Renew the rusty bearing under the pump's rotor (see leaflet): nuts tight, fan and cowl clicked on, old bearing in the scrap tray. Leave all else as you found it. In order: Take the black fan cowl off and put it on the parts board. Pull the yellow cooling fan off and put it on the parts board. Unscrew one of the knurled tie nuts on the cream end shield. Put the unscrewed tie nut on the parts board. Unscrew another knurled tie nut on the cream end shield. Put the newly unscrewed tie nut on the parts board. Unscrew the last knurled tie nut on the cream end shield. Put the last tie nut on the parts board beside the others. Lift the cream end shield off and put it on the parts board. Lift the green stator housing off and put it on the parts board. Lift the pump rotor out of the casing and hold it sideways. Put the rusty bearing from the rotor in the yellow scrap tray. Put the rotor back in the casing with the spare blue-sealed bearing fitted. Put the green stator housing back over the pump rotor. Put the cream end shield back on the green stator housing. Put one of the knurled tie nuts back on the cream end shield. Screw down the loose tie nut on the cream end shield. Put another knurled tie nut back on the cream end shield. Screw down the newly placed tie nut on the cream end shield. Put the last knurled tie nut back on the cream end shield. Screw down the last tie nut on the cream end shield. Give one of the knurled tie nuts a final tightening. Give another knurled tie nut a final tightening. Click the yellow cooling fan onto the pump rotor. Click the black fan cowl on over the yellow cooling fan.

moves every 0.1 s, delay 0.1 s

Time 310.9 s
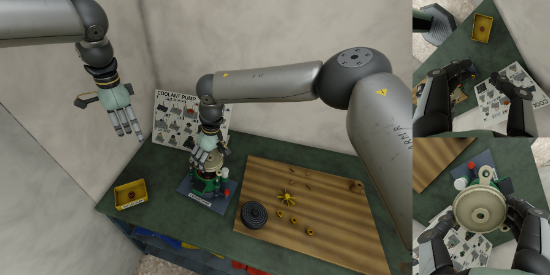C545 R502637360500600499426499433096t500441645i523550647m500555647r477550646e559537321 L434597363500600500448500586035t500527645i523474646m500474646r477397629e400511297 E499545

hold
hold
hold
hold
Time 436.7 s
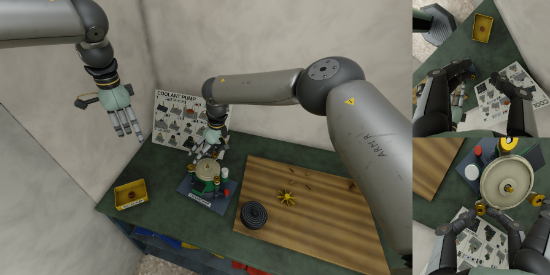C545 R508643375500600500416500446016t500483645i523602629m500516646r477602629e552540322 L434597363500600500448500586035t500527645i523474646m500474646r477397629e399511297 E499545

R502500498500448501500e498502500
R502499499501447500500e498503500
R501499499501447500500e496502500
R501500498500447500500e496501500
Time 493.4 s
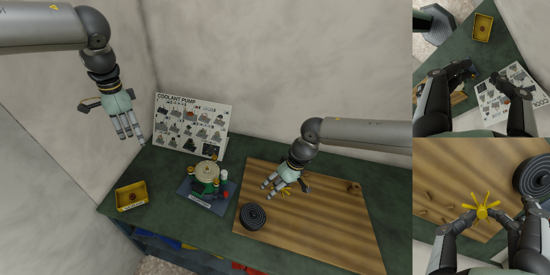C545 R574665349500600501407500463015t500484644i523578645m500516646r477578645e617554300 L433601363500600500448500586035t500527645i523474646m500474646r477397629e399512298 E499545

R453471507499493500500
R452475507499492500500
R451476507500491500500
R450478506500491500500e464489521
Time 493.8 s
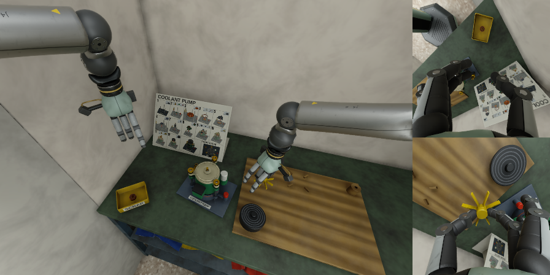C545 R554654352500600500412500452015t500484644i523578645m500516646r477578645e607550308 L434603363500600500448500586035t500527645i523474646m500474646r477397629e399513298 E499545

R449479506500492500500e460489520
R449481507500492500500e459491518
R450483507500492501500e457493516
R449484507500493501500
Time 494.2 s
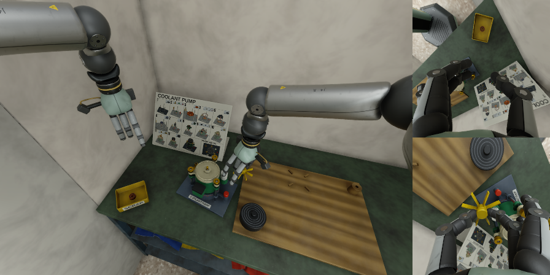C545 R532644355500600500419500442015t500484644i523578645m500516646r477578645e591544316 L434601363500600500448500586035t500527645i523474646m500474646r477397629e399512298 E499545

R449486506500494500500
R450487506500494500500
R454488505500495500500
R461491504501497501500e459492503
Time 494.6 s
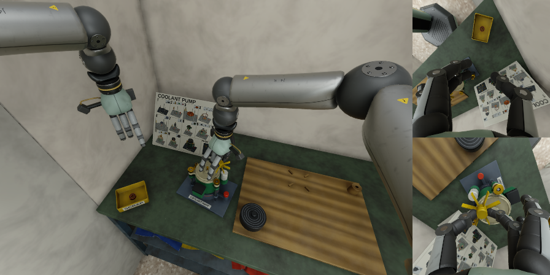C545 R510638358500600500425500434015t500484644i523578645m500516646r477578645e572542321 L434601363500600500448500586035t500527645i523474646m500474646r477397629e399512298 E499545

R473494503e469488500
R486495501501499500500e480496500
Re492500500
hold
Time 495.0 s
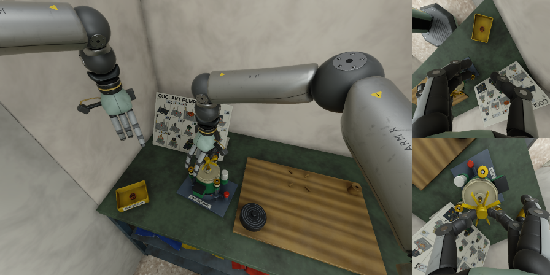C545 R500636360501600501426501432015t500484644i523578645m500516646r477578645e559538322 L434601363500600500448500586035t500527645i523474646m500474646r477397629e399512298 E499545

hold
hold
hold
hold
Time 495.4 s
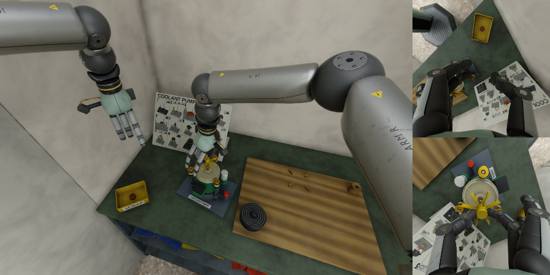C545 R500636360500600501426501432015t500484644i523578645m500516646r477578645e558538321 L434601363500600500448500586035t500527645i523474646m500474646r477397629e399512298 E499545

hold
R502500498m500451464
hold
hold
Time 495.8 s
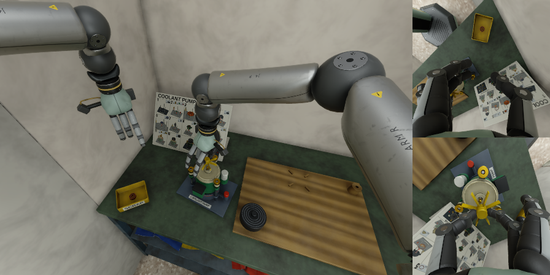C545 R500636360500600501426501432015t500484644i523578645m500516646r477578645e559538321 L434601363500600500448500586035t500527645i523474646m500474646r477397629e399512298 E499545

hold
R503506501497500503500
R505514502495500505500
R505516501497500504500
R502512499
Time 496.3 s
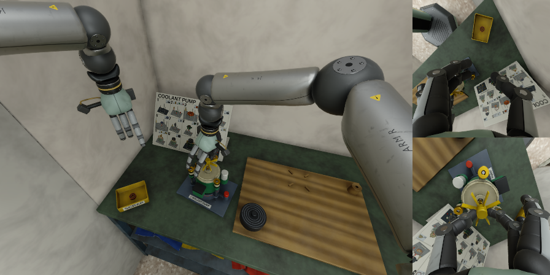C545 R501639361497600497426495433015t500484644i523578645m500516646r477578645e560541322 L434601363500600500448500586035t500527645i523474646m500474646r477397629e399512298 E499545

R501506498
R500501498
hold
hold
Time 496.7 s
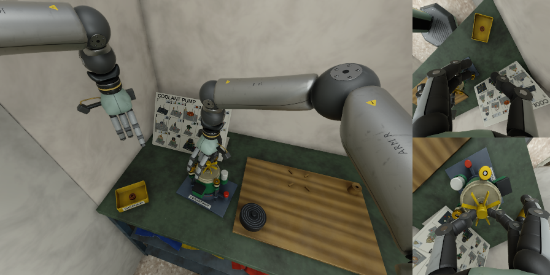C545 R501643361495600496426494432015t500484644i523578645m500516646r477578645e561543322 L434601363500600500448500586035t500527645i523474646m500474646r477397629e399512297 E499545

hold
hold
R501500499500499500500
R501502498
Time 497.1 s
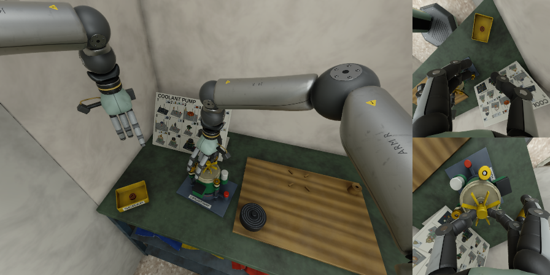C545 R501643361495600496427494432015t500484644i523578645m500516646r477578645e561543322 L434601363500600500448500586035t500527645i523474646m500474646r477397629e399512298 E499545

R501503498
R501504498
R501504498
R501504498
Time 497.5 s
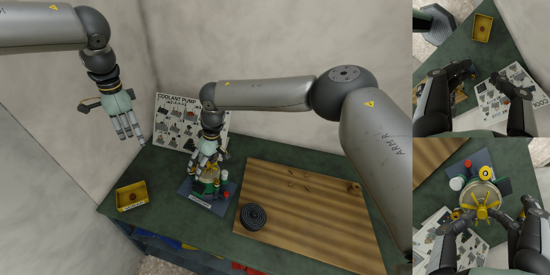C545 R501644361495600496427494432015t500484644i523578645m500516646r477578645e560544322 L434601363500600500448500586035t500527645i523474646m500474646r477397629e399512298 E499545

R501504499
R501503499
R501503499
R501504498
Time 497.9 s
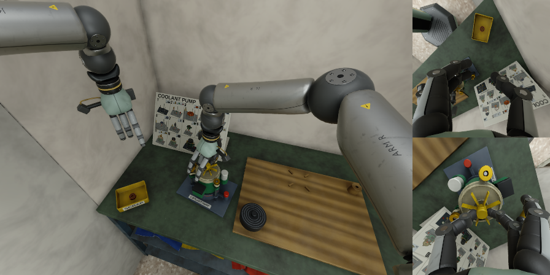C545 R501646361495600496427494432015t500484644i523578645m500516646r477578645e560545322 L434601363500600500448500586035t500527645i523474646m500474646r477397629e399512298 E499545

R501504498
R501503499
R502503499
R501499499t500531482m500451462
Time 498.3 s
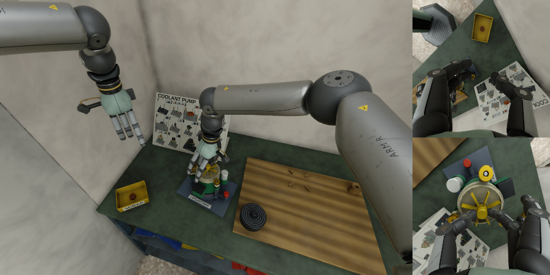C545 R501648361495600496427494432014t500484644i523578645m500517646r477578645e560546323 L434601363500600500448500586035t500527645i523474646m500474646r477397629e399512298 E499545

hold
hold
R502499498
hold
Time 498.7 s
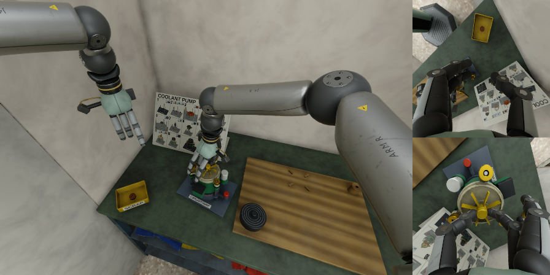C545 R501648361495600496427494432014t500484644i523578645m500517646r477578645e560546322 L434601363500600500448500586035t500527645i523474646m500474646r477397629e399512298 E499545

hold
R501502498
R501504498
R501505498t500532482m500450461
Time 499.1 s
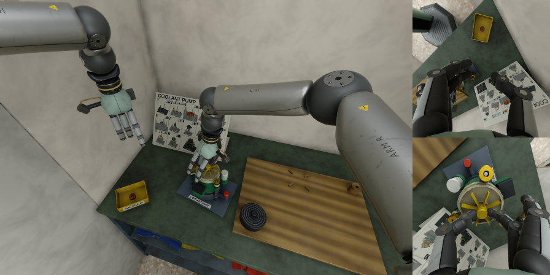C545 R501648361495600496427494432014t500484644i523578645m500517646r477578645e560546323 L434601363500600500448500586035t500527645i523474646m500474646r477397629e399512298 E499545

R502508499
R502510499500500500500
R502511498t500533480m500450463
R502513498
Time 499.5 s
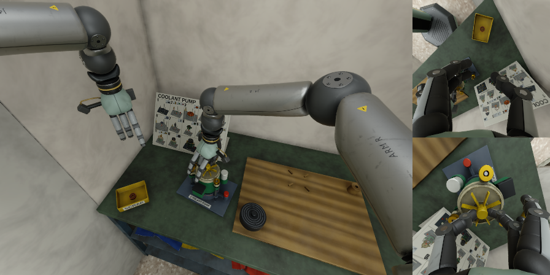C545 R501648361495600497427494432014t500485644i523578645m500517646r477578645e560547323 L434601363500600500448500586035t500527645i523474646m500474646r477397629e399512299 E499545

R502515498
R502515498
R501513498
R501507498
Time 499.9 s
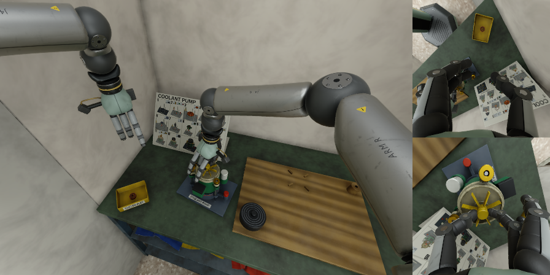C545 R501649362495600497427494432014t500486643i523578645m500517646r477578645e560548324 L434601363500600500448500586035t500527645i523474646m500474646r477397629e399513299 E499545

R501500498
R501499498
hold
hold
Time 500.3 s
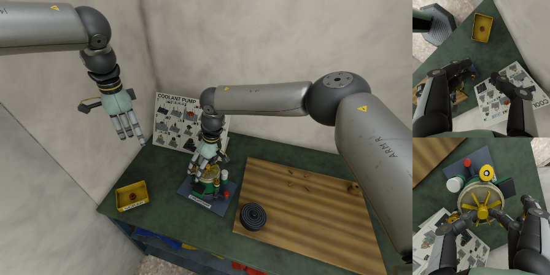C545 R501648361495600496427494432014t500486643i523578645m500517646r477578645e560547322 L434601363500600500448500586035t500527645i523474646m500474646r477397629e399512298 E499545

hold
R501499498
R501498498
hold
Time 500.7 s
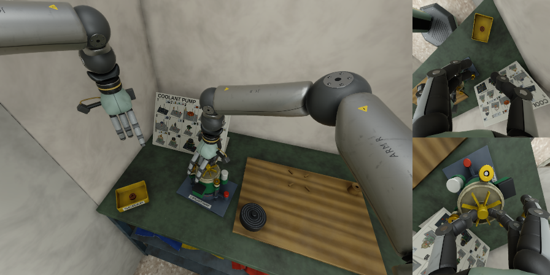C545 R501648361495600496427494432014t500485643i523578645m500517647r477578645e560547322 L434601363500600500448500586035t500527645i523474646m500474646r477397629e399512298 E499545

R501497498
hold
hold
R501499498
Rm500449461
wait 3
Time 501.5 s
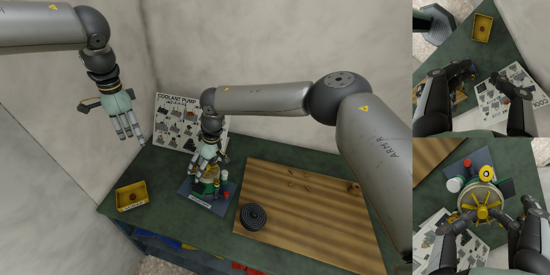C545 R501648360495600496427494432014t500485643i523578645m500517647r477578645e560547322 L434601363500600500448500586035t500527645i523474646m500474646r477397629e399512297 E499545

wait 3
Rt500524488m500460477
Rt500507497m500487495
R501498499t500499500m500500501
Rm500501500
hold
Rt500500499m500500499
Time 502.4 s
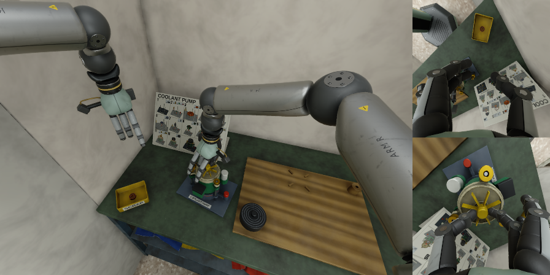C545 R501648361495600496427494432019t500483643i523578645m500520647r477578645e560547323 L434601363500600500448500586035t500527645i523474646m500474646r477397629e399512298 E499545

Rt500497500i500502499m500502499r500502499
Rt500492500i500510495m500505499r500510495
Rt500490501i500515491m500506499r500514493
Rt500489502i500518488m500503500r500517490
Rt500495501i500513491r500512492
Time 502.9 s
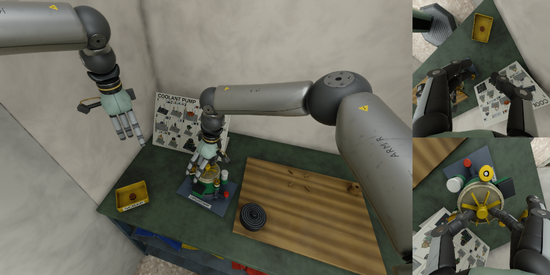C545 R501648361495600496427494432030t500476644i523588640m500524646r477588640e560547322 L434601363500600500448500586035t500527645i523474646m500474646r477397629e399512298 E499545

Rt500499501i500510493r500511492
Ri500506495r500508494
R501500498i500504497
Rt500501500r500502498
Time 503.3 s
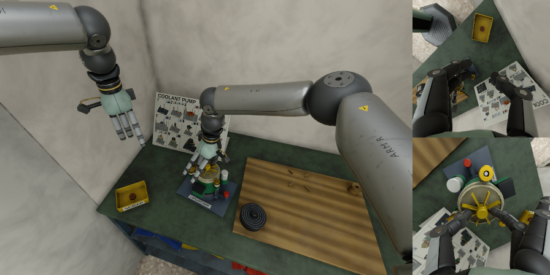C545 R501648361495600496427494432033t500473645i523601631m500525646r477601630e560547322 L434601363500600500448500586035t500527645i523474646m500474646r477397629e399512298 E499545

Ri500503497
R501497499i500502498
R501488499r500503497
R504479497i500503498
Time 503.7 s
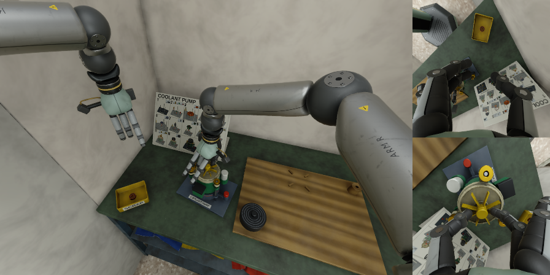C545 R501647360495600496427494432033t500474645i523601631m500525646r477600632e560547322 L434601363500600500448500586035t500527645i523474646m500474646r477397629e399512298 E499545

R516477488
R529483478i500502498
R538497472501500499500r500503497
R541511469
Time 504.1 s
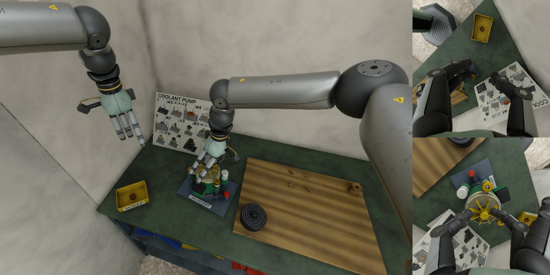C545 R510640354496600497427495432033t500474645i523603629m500525646r477601631e570541321 L434601363501600500448500586035t500527645i523474646m500474646r477397629e399512298 E499545

R540519468501500499500e538507491
R538523470501500499500e535508490
R537526471500500498500
R537528470500500498500
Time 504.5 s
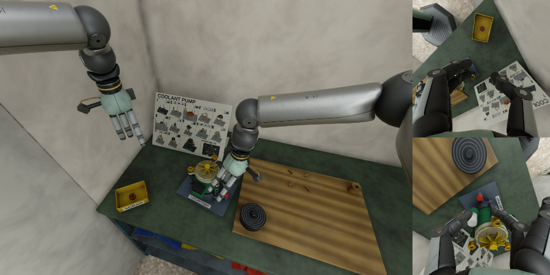C545 R526649342497600498427497432033t500474645i523603629m500524646r477601631e587543317 L434601363500600500448500586035t500527645i523474646m500474646r477397629e399512298 E499545

R536531471501500499500
R533533473501501499500
R529534477
R524532482500500499500e514516492
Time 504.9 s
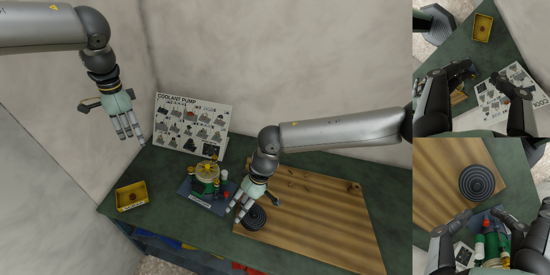C545 R541663330499600499426499432033t500474645i523603629m500524646r477600631e600551312 L434601363500600500448500586035t500527645i523474646m500474646r477397629e399512298 E499545

R515526488e506513496
R506518493e501510499
R501509497
R500502499
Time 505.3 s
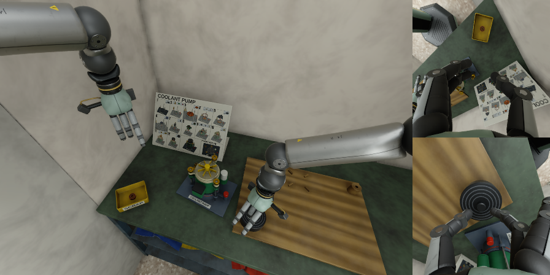C545 R547674326500600499426499432033t500474645i523603629m500524646r477600631e604557309 L434601363500600500448500586035t500527645i523474646m500474646r477397629e399512298 E499545

hold
hold
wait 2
R499499499
R499499500
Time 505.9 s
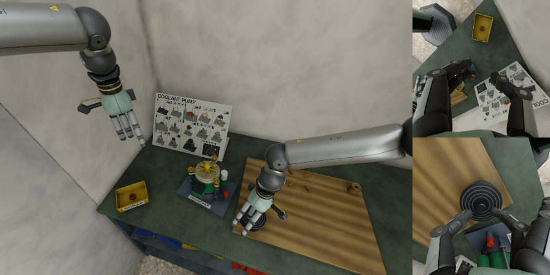C545 R547674326500600499426499432033t500474645i523603629m500524646r477600631e604558309 L434601363500600500448500586035t500527645i523474646m500474646r477397629e399512298 E499545

hold
hold
R500500498501500500500
R500506498
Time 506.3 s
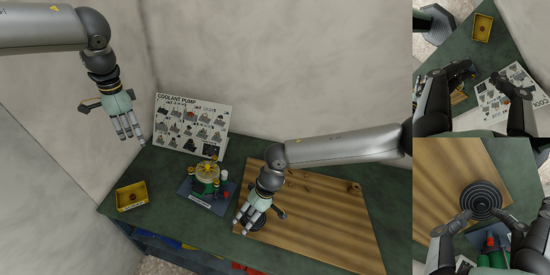C545 R547674326500600499426499432033t500474645i523603629m500524646r477600631e604558310 L434601363500600500448500586035t500527645i523474646m500474646r477397629e399512298 E499545

R500512498
R500514499
R500513499
R500507499
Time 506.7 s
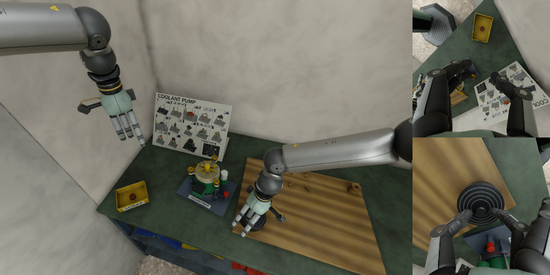C545 R547679326500600500426500432033t500474645i523603629m500524646r477600631e603561310 L434601363500600500448500586035t500527645i523474646m500474646r477397629e399512298 E499545

R500502498
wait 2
Rt500503500m500497500r500502498
Rt500507500m500493500
Rt500510500m500490500
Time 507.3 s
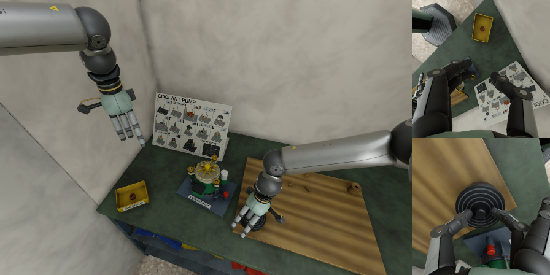C545 R547680326500600500426500432032t500474645i523603629m500524646r477600631e603562310 L434601363500600500448500586035t500527645i523474646m500474646r477397629e399512298 E499545

Rt500503499i500499501m500495499
Rt500514495i500496504m500479491r500501499
Rt500527487i500494505m500462477r500498502
Rt500535479i500494505m500453465r500495504
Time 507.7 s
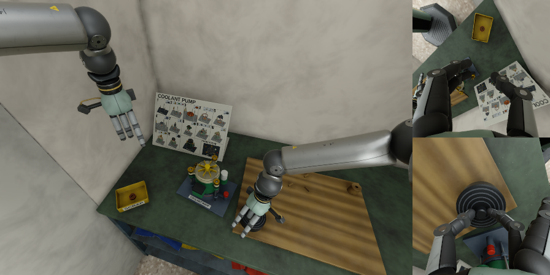C545 R547680326500600500426500432018t500481644i523602630m500516646r477599632e603562310 L434601363500600500448500586035t500527645i523474646m500474646r477397629e399512298 E499545

Ri500494505m500454466r500494505
Rt500534480i500494505r500494505
Ri500494505r500494504
Rt500533481i500494504
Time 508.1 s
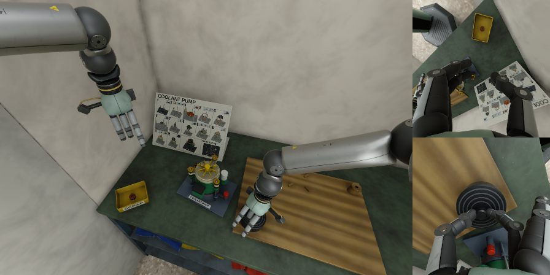C545 R547680326500600500426500432014t500483643i523595635m500515645r477594637e603562310 L434601363500600500448500586035t500527645i523474646m500474646r477397629e399512298 E499545

hold
hold
Ri500496503r500503498
Ri500495503
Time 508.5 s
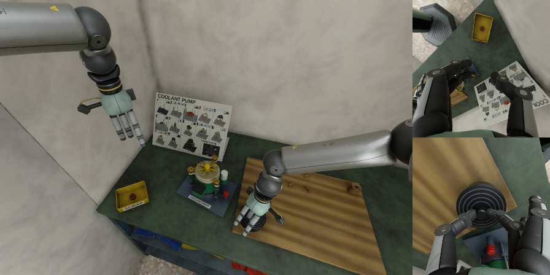C545 R547680326500600500426500432014t500483643i523589640m500515645r477585643e603562310 L434601363500600500448500586035t500527645i523474646m500474646r477397629e399512298 E499545

hold
R500497499i500499500
R500491499i500499500
R500482500i500498501
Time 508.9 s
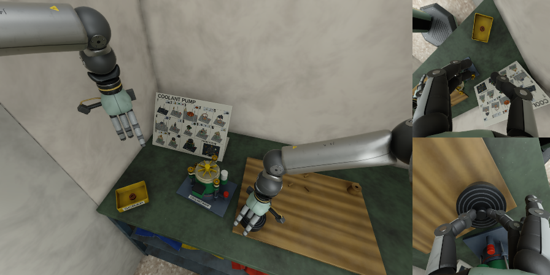C545 R547680326500600500426500432014t500483643i523585642m500515645r477585642e603562310 L434601363500600500448500586035t500527645i523474646m500474646r477397629e399512298 E499545

R499473500i500496502
R497462501e502477500
R494453502e501471500 Le503502502
R491450505i500497501e497471501
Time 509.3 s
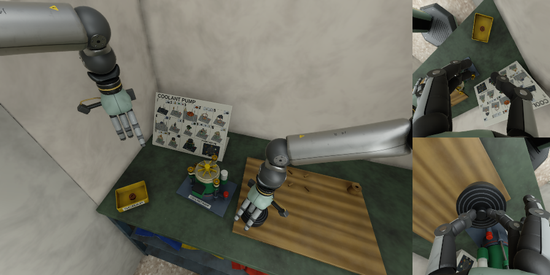C545 R546666326500600500426500432014t500483643i523582644m500515645r477586642e605555309 L434601363500600500448500586035t500527645i523474646m500474646r477397629e399512298 E499545

R488450508e494471502
R483454512e487474505
R477457516i500498501e481476508
R472461519
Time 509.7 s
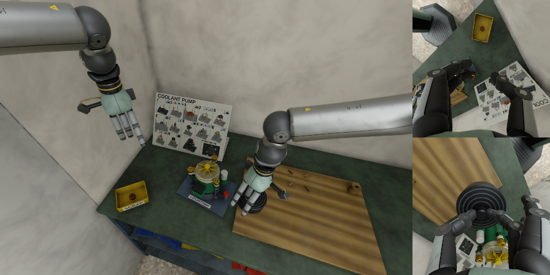C545 R540645331500600500426500432014t500483643i523579645m500515645r477586642e603542310 L434601363500600500448500586035t500527645i523474646m500474646r477397629e399512298 E499545

R468466523
R465474524
R462480526
R460485528
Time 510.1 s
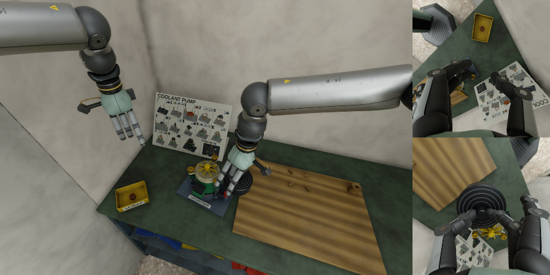C545 R525632341500600500426500432014t500483643i523577645m500515645r477586642e591534314 L434601363500600500448500586035t500527645i523474646m500474646r477397629e399512298 E499545

R460491528
R461496527e453500510
R465500525e456501507
R472501520
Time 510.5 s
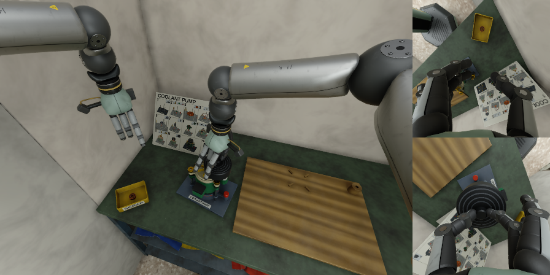C545 R508629354500600500426500432014t500483643i523577645m500515645r477586642e572533319 L434601363500600500448500586035t500527645i523474646m500474646r477397629e399512298 E499545

R480502514
R490502507
R498500502500500501500
hold
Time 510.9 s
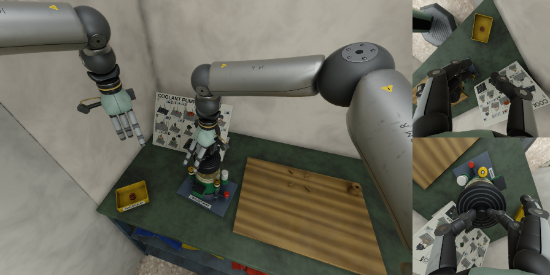C545 R500630360500600500426500432014t500483643i523577645m500515645r477586642e560534321 L434601363500600500448500586035t500527645i523474646m500474646r477397629e399512298 E499545

hold
hold
hold
hold
